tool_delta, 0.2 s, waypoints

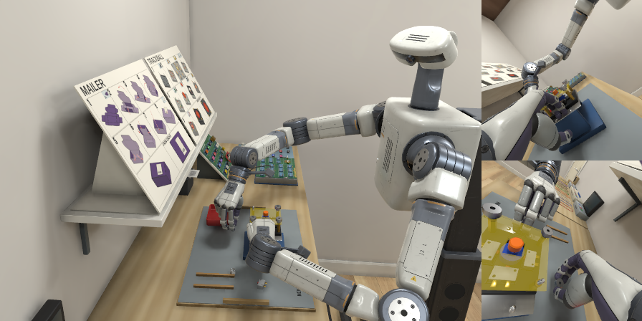R -13 654 1127, 0 100 0, -46 0 -89, 12, tips 14 32 124, 24 59 125, 5 59 125, -10 43 56, -22 42 51. L 87 644 1010, 1 81 59, -4 59 -81, 29, tips 15 -25 125, 24 -68 126, 7 -69 125, -10 -40 66, -21 -39 60. Base. Camera 1579, 1 36 93, 100 -2 0

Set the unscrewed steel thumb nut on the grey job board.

R497502534500500488488t501510497i499494498m500496498r500500500l500500500 L501508509497501499485t500500500i500500500m500512497r500500501l501500500 B500500500
